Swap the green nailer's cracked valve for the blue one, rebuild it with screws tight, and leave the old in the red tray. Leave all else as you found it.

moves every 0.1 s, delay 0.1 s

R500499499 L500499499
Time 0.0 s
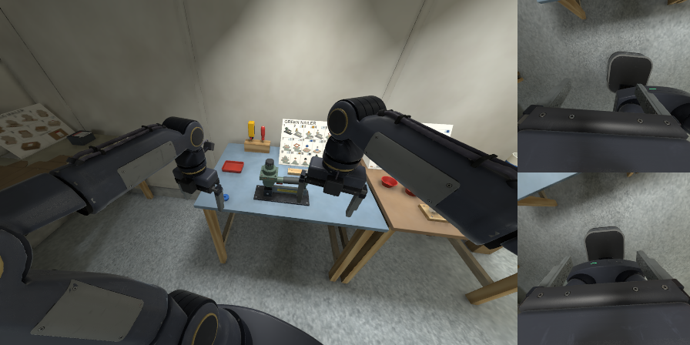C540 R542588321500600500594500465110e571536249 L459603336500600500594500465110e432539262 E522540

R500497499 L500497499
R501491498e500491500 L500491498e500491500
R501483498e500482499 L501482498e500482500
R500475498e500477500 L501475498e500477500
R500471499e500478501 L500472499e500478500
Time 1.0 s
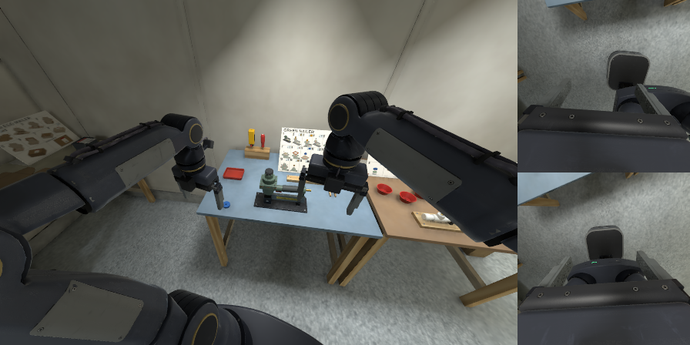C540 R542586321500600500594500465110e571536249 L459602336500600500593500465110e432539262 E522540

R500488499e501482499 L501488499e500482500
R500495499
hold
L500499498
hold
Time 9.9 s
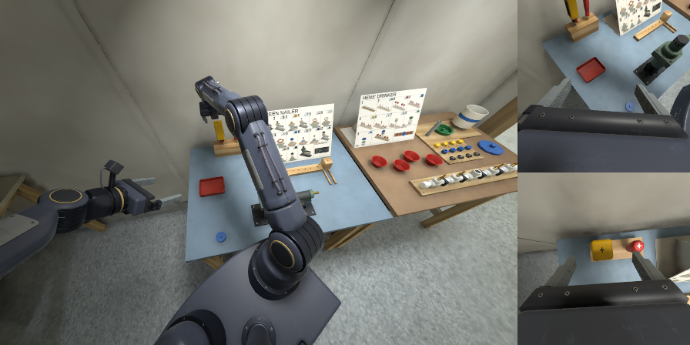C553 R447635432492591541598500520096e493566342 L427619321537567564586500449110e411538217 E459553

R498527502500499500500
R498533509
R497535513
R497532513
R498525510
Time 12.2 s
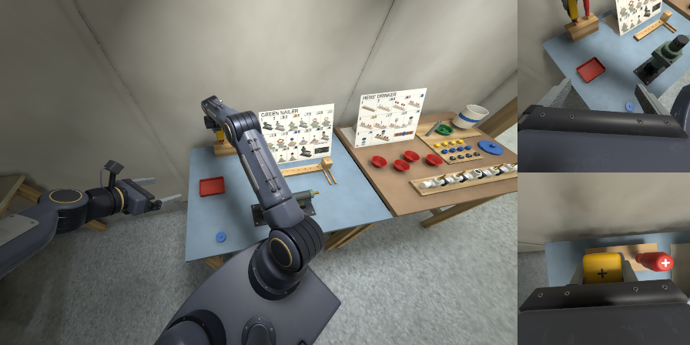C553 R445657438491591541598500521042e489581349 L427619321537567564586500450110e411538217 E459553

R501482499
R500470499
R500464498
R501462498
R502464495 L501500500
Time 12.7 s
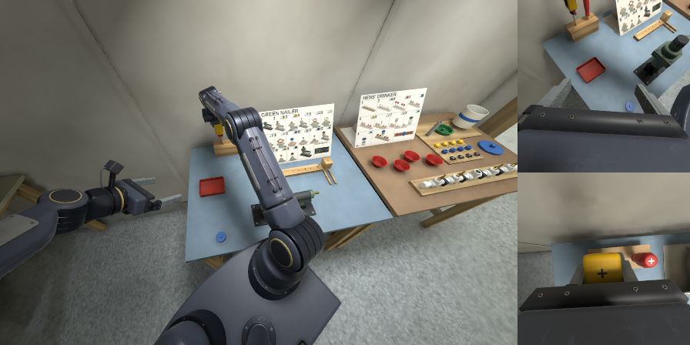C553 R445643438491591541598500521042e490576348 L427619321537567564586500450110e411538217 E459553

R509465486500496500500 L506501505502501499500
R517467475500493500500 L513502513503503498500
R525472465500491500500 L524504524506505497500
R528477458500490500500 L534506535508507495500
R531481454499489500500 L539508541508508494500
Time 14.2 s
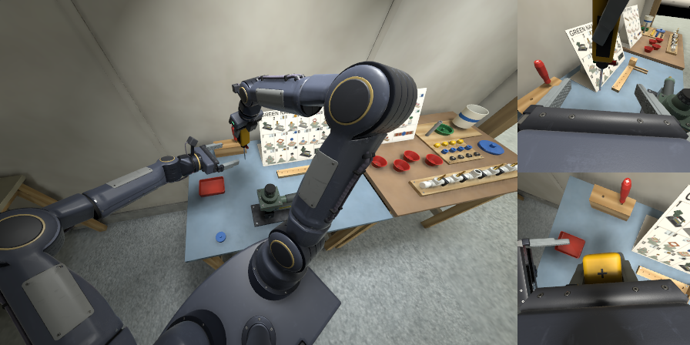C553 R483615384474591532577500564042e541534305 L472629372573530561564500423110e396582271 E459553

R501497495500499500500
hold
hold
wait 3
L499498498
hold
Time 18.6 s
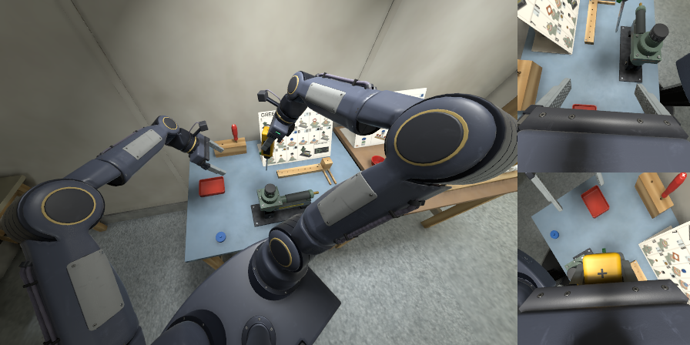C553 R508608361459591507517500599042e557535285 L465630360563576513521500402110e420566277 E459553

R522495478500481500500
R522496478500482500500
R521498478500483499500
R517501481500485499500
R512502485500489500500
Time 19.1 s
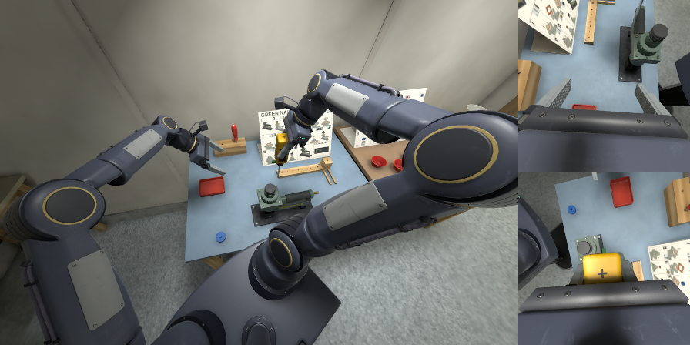C553 R518607352459591495487500599042e560536281 L465630360563576513521500402110e420566277 E459553

R507500491500494500500
hold
hold
hold
hold
R495501495
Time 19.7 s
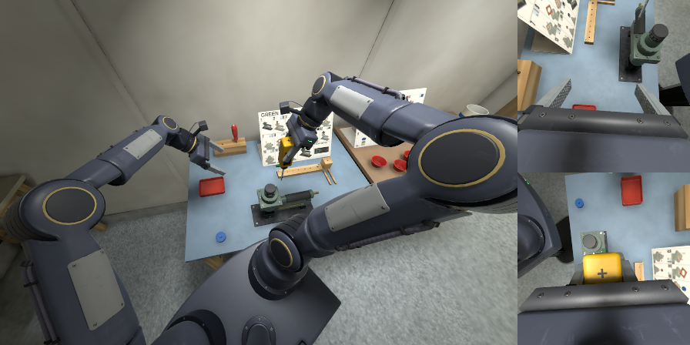C553 R521608349460591491480500598042e561536279 L465630360563576513521500402110e420566277 E459553

R490503492500499500500
R487505490
R488507491
R492509493
R496509496
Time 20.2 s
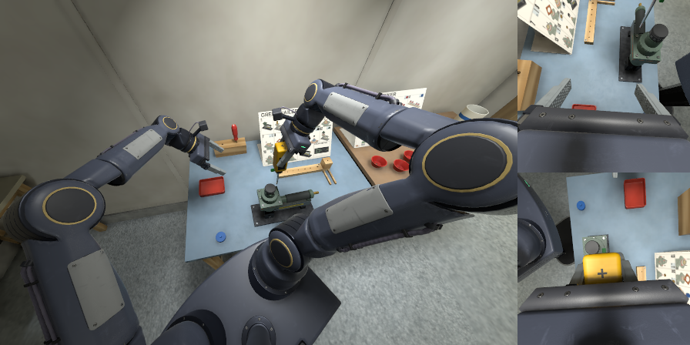C553 R516612346460591491479500598042e562537279 L465630360563576513521500402110e420566277 E459553

R499509497
R500508498
R500504498
hold
hold
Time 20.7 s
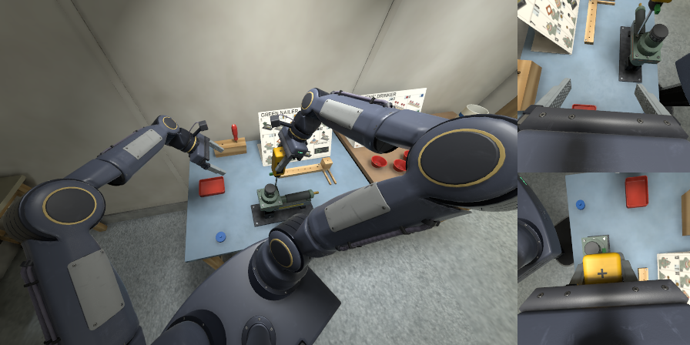C553 R515616345460591491479501598042e561536280 L465630360563576513521500402110e420566277 E459553

hold
R500499499
R500501499
R500501499
R500501498
R500503498
R500505498
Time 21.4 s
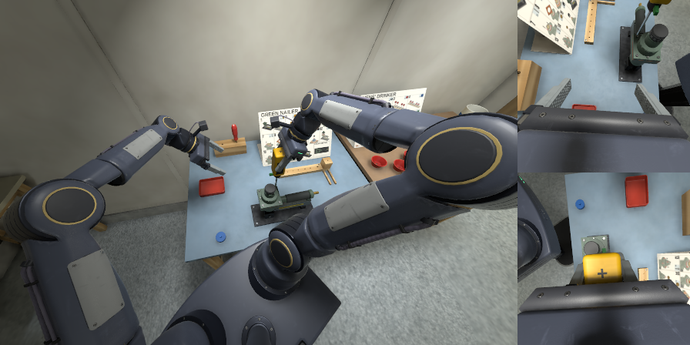C553 R515617345460591491479501598042e561536280 L465630360563576513521500402110e420566277 E459553

R500505498
hold
hold
hold
hold
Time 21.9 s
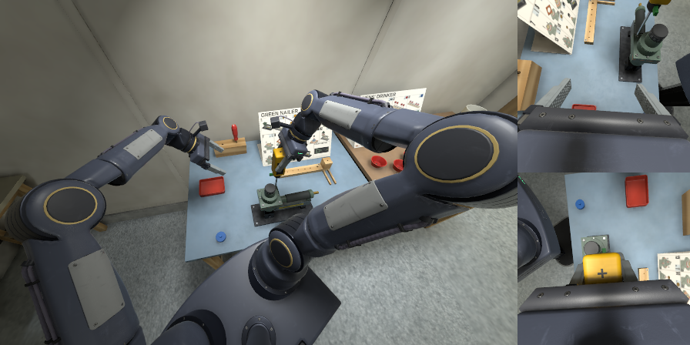C553 R515617346460591491479501598042e560536281 L465630361563576513521500402110e420566278 E459553

hold
hold
hold
hold
hold
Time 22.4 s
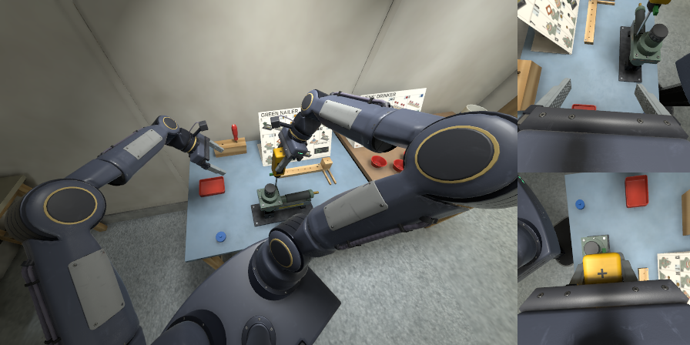C553 R515617346460591491479501598042e560536281 L465630361563576513521500402110e420566278 E459553

hold
hold
hold
hold
hold
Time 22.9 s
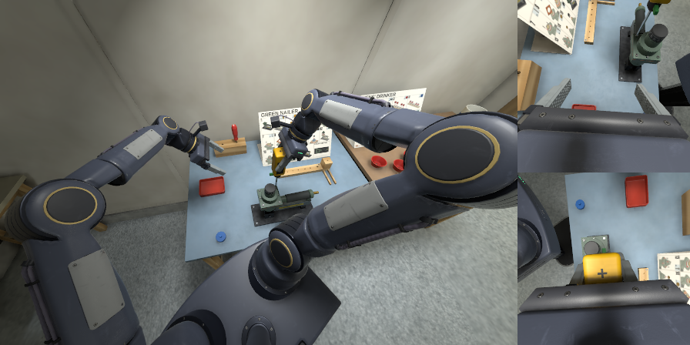C553 R515616346460591491479501598042e560536281 L465630361563576513521500402110e420566278 E459553

hold
R499506498
hold
hold
hold
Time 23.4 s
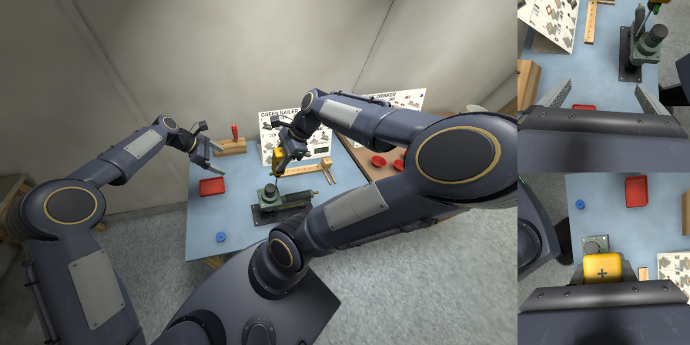C553 R515616346460591491479501598042e561536281 L465630361563576513521500402110e420566278 E459553

R500506498
hold
hold
hold
R499506498
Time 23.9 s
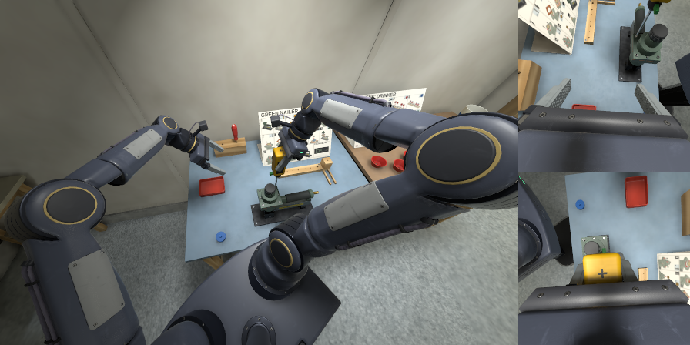C553 R515616346460591491479500598042e561536281 L465630361563576513521500402110e420566278 E459553

hold
hold
hold
hold
hold
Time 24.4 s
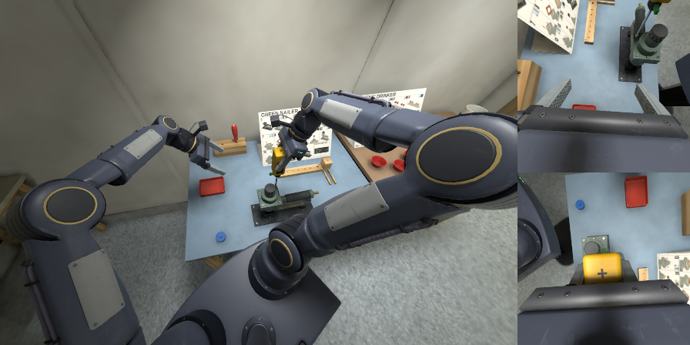C553 R515616346460591491479501598042e561536281 L465630361563576513521500402110e420566277 E459553

hold
hold
hold
hold
hold
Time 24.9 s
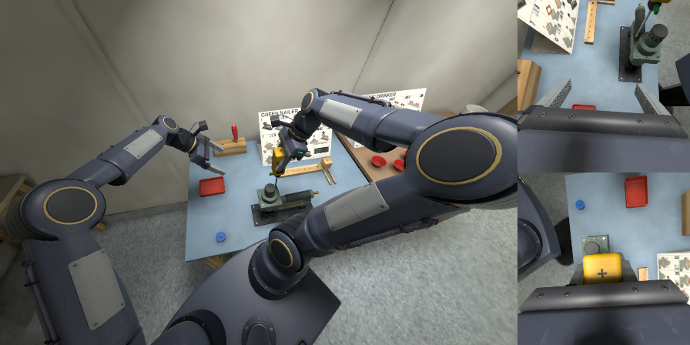C553 R515616346460591491479500598042e561536281 L465630361563576513521500402110e420566277 E459553

hold
hold
hold
hold
hold
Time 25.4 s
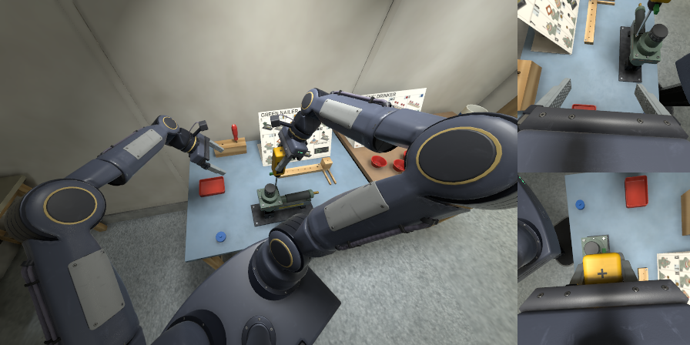C553 R515616346460591491479500598042e561536281 L465630361563576513521500402110e420566277 E459553

hold
hold
hold
hold
hold
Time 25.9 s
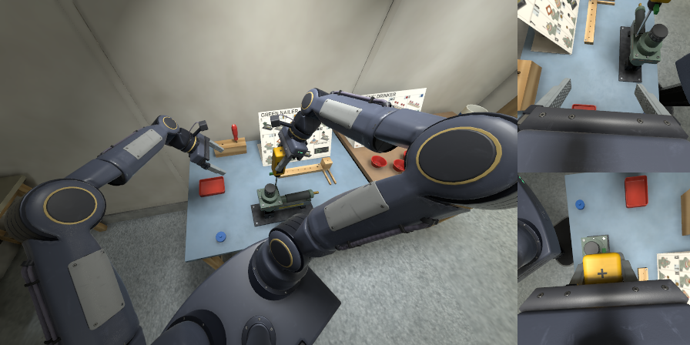C553 R515616346460591491479500598042e561536281 L465630361563576513521500402110e420566277 E459553

R500501498
R500496498
R499490499
R496485500
R488487502
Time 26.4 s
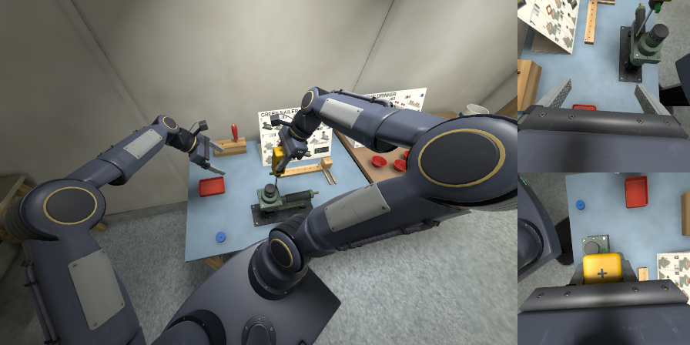C553 R515613346460591491479500598042e561537279 L465630360563576513521500402110e420566277 E459553

R479493505
R472499501
R468502494
R472503486
R481504483
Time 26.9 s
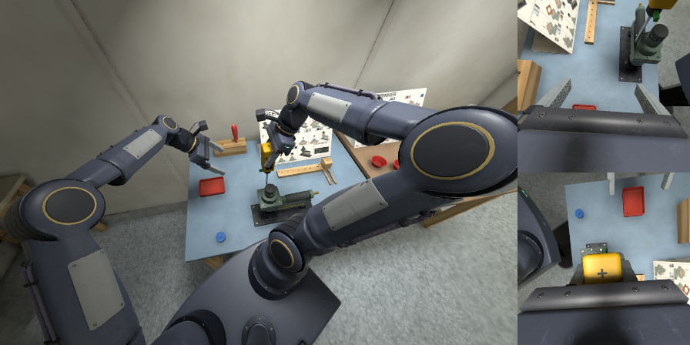C553 R502612346460591491479501598042e560536283 L465630360563576513521500402110e420566277 E459553

R490506487
R497507494
R500504498
hold
hold
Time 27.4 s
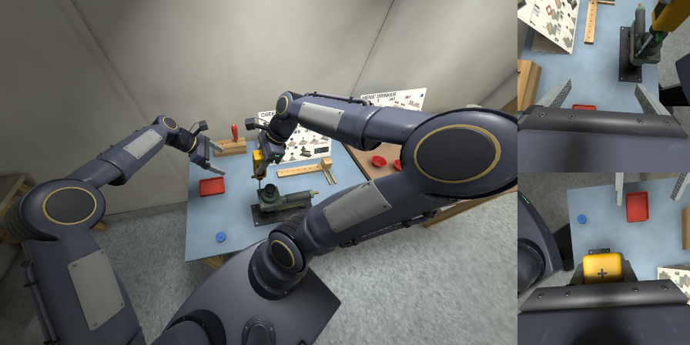C553 R499616342460591491479501598042e560536283 L465630360563576513521500402110e420566277 E459553

R500500498
R500501498
R500502498
R500502498
R500503498
R500504498
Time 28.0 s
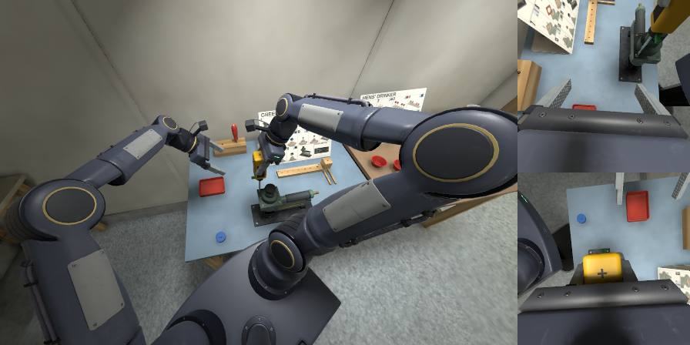C553 R499617342460591491479500598042e560536284 L465630360563576513521500402110e420566277 E459553

R500505499
hold
R499505498
hold
hold
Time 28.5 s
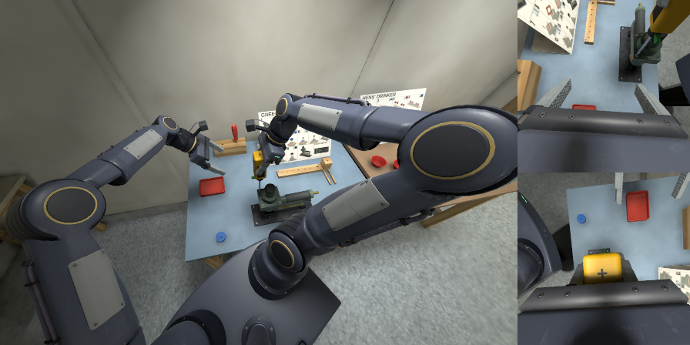C553 R499617342460591491479501598042e560536284 L465630361563576513521500402110e420566277 E459553

hold
hold
hold
hold
hold
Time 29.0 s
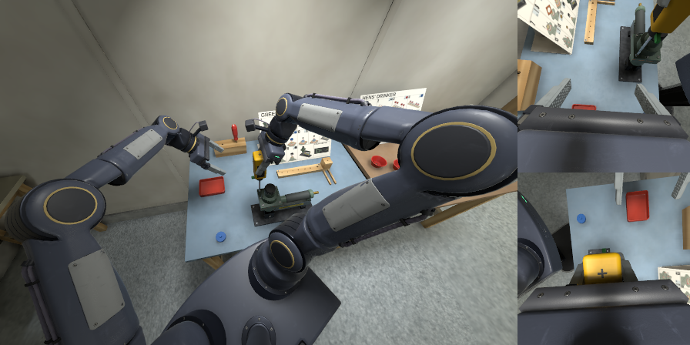C553 R499617342460591491479501598042e560536284 L465630361563576513521500402110e420566277 E459553

hold
hold
hold
hold
hold
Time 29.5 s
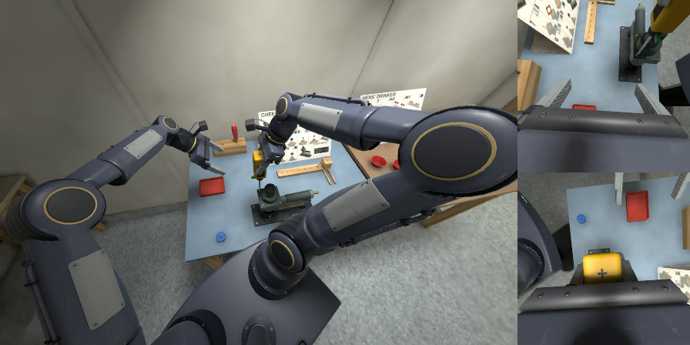C553 R499616342460591491479501598042e560536284 L465630361563576513521500402110e420566278 E459553

hold
hold
R499507498
hold
R499507498
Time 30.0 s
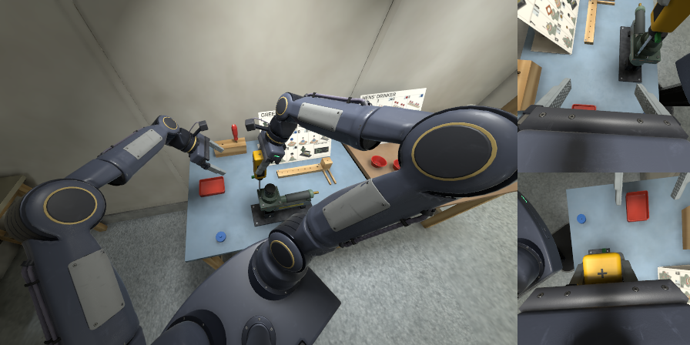C553 R499616342460591491479501598042e560536284 L465630361563576513521500402110e420566278 E459553

hold
R500506498
hold
hold
hold
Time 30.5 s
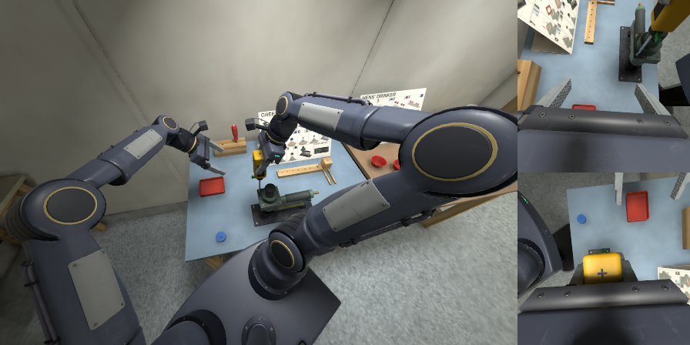C553 R499616342460591491479501598042e560536284 L465630361563576513521500402110e420566277 E459553

hold
R499506498
hold
hold
R500501498
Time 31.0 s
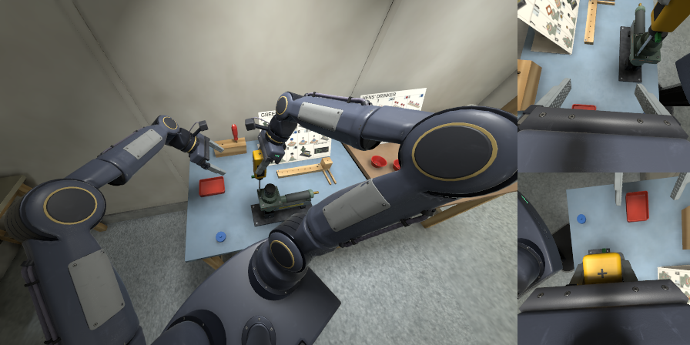C553 R499616342460591491479501598042e560536284 L465630361563576513521500402110e420566277 E459553

R500496497
R499490497
R498485495
R495488487
R493494477
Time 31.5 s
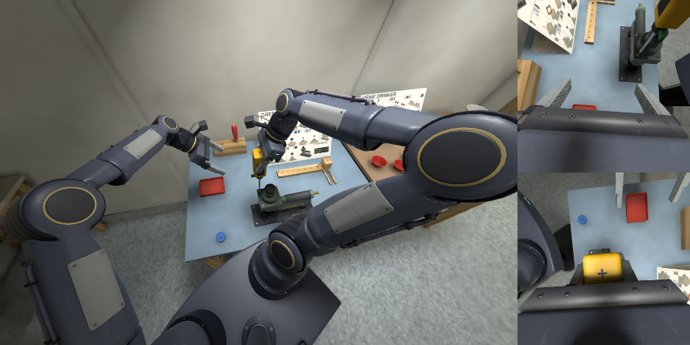C553 R498612341460591491479500598042e562537281 L465630360563576513521500402110e420566277 E459553

R498499469
R505501466
R512503471
R514505479
R510506488
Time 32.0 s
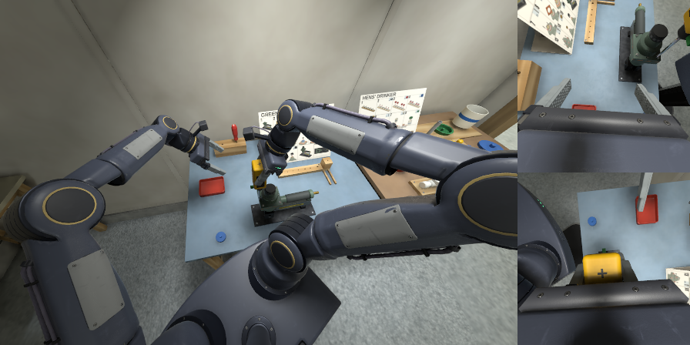C553 R500613327460591491479500598042e570542270 L465630360563576513521500402110e420566277 E459553

R505507494
R501504498
hold
hold
hold
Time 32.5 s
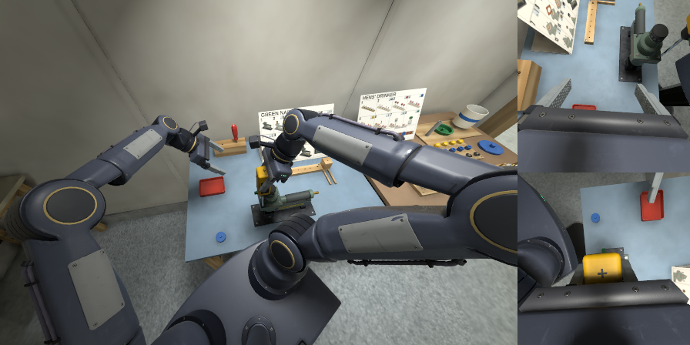C553 R502616325460591491479501598042e570542269 L465630360563576513521500402110e420566277 E459553

hold
hold
R500500499
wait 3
R500499498
R500500498
R501501498
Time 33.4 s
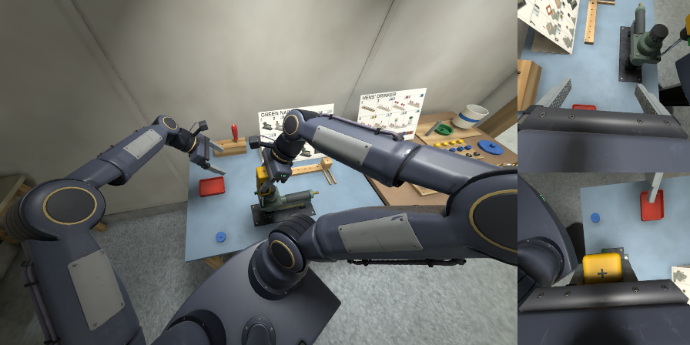C553 R502616325460591491479501598042e570542269 L465630360563576513521500402110e420566277 E459553

R501502499
R500504499
R500505498
R500506498
hold
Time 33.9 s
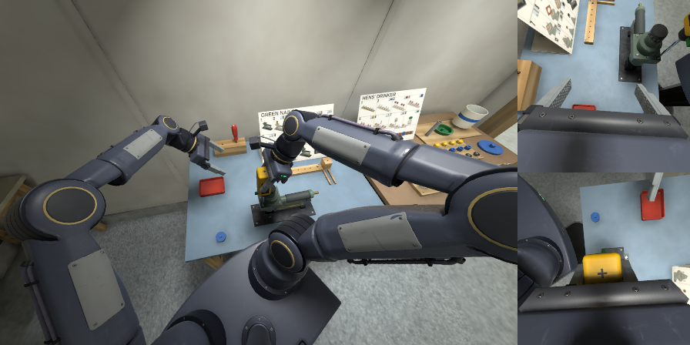C553 R502617326460591491479501598042e570542270 L465630361563576513521500402110e420566277 E459553

hold
hold
hold
hold
hold
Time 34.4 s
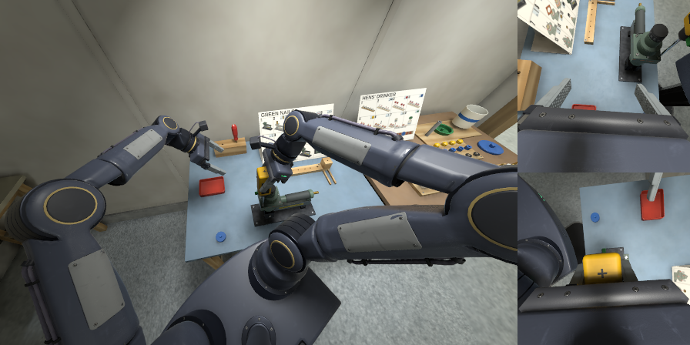C553 R502617326460591491479501598042e570542270 L465630361563576513521500402110e420566278 E459553

hold
hold
hold
hold
hold
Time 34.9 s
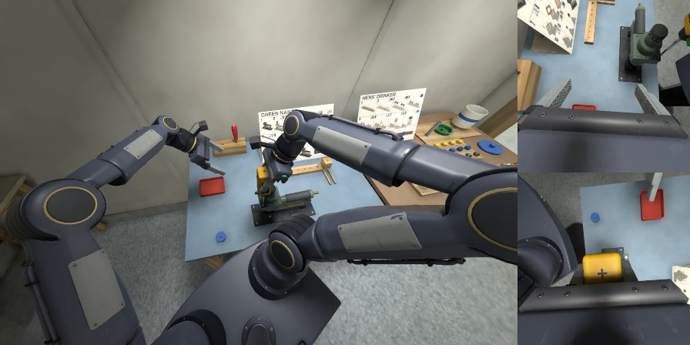C553 R502617326460591491479501598042e570542270 L465630361563576513521500402110e420566278 E459553

hold
hold
hold
hold
R499507498
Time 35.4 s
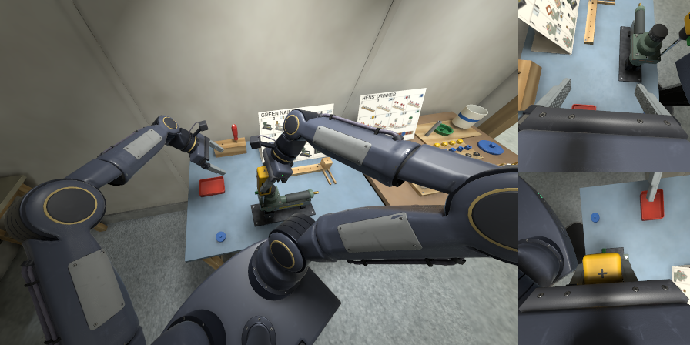C553 R502616326459591491479501598042e570542270 L465630361563576513521500402110e420566278 E459553

hold
hold
hold
R499507498
hold
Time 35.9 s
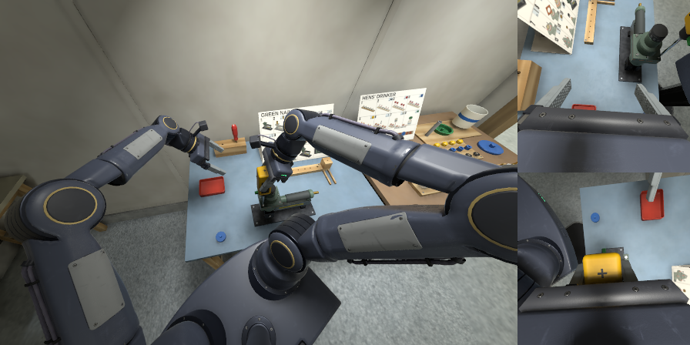C553 R502616326460591491479501598042e570542270 L465630361563576513521500402110e420566278 E459553

hold
R500507498
hold
R499507498
hold
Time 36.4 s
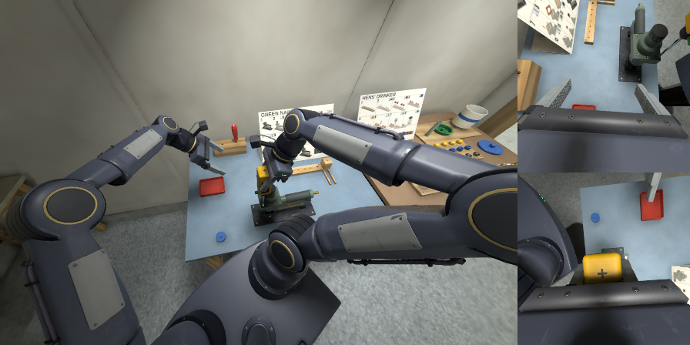C553 R502616326459591491479501598042e570542270 L465630361563576513521500402110e420566278 E459553

hold
hold
R500502498
R500497497
R500491497
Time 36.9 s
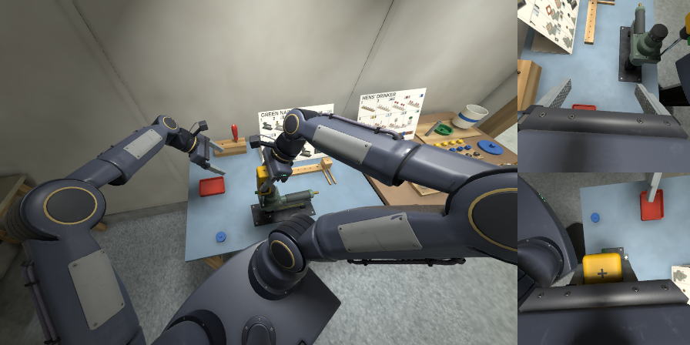C553 R502616326460591491479501598042e570542270 L465630361563576513521500402110e420566277 E459553

R503485497
R511487493
R521493491
R529499496
R532502504
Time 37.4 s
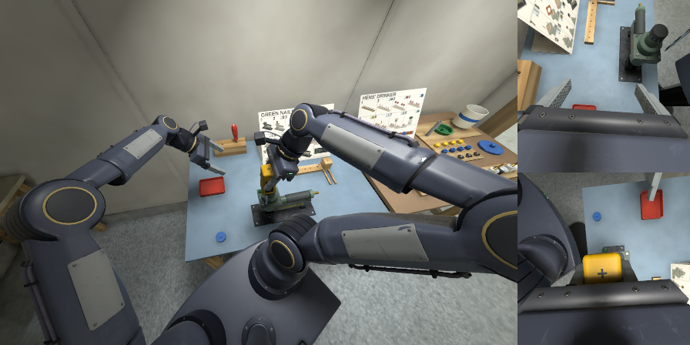C553 R508612323460591491479500598042e574546262 L465630360563576513521500402110e420566277 E459553

R526504511
R519505513
R510506509
R504507503
R501505499
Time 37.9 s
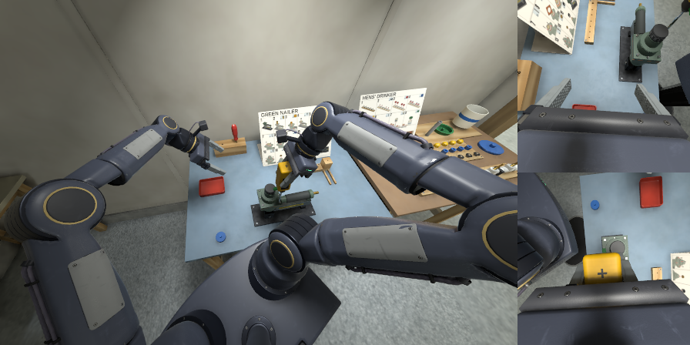C553 R518614328460591491479501598042e573545263 L465630360563576513521500402110e420566277 E459553

hold
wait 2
R500499499
R500500499
R500501499
R500502498
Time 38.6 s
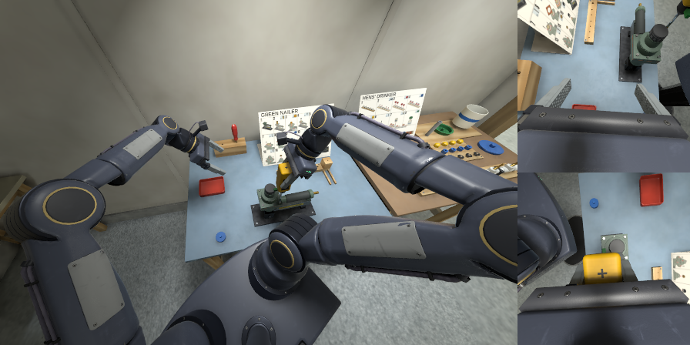C553 R519616329460591491479500598042e573545264 L465630360563576513521500402110e420566277 E459553

R500504498
R500506498
hold
hold
hold
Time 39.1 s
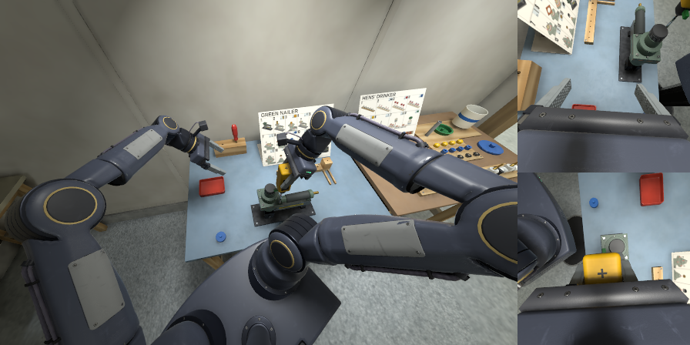C553 R519617329460591491479500598042e572545265 L465630361563576513521500402110e420566278 E459553

hold
hold
hold
hold
hold
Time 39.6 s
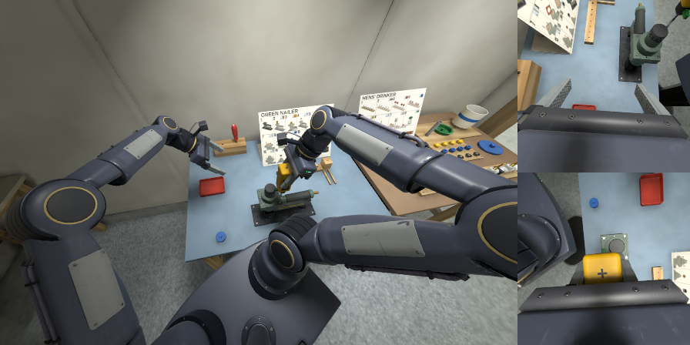C553 R519617329460591491479501598042e572545265 L465630361563576513521500402110e420566278 E459553

hold
hold
hold
hold
hold
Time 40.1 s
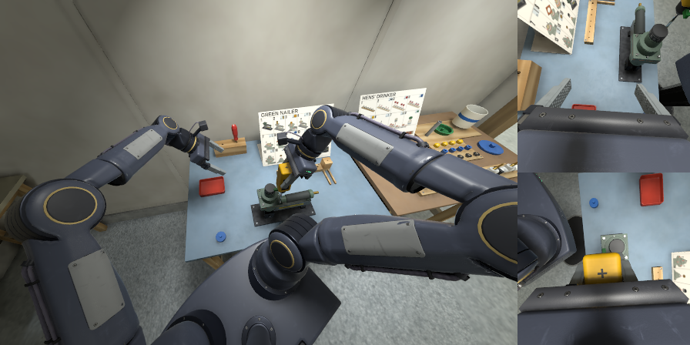C553 R519616329460591491479501598042e572545265 L465630361563576513521500402110e420566278 E459553

hold
hold
hold
hold
R499507498
